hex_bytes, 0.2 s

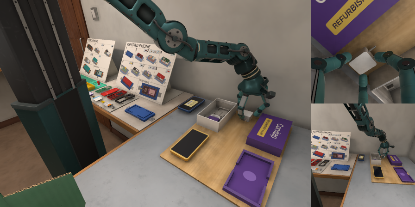R 345 390 584, 0 100 0, -93 0 37, 51, tips 0 -34 153, 29 17 153, -29 17 153. Base. Camera 1276, -4 48 87, 100 7 0

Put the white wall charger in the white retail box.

80080480D800800800A85800800800800800800800800800800800800
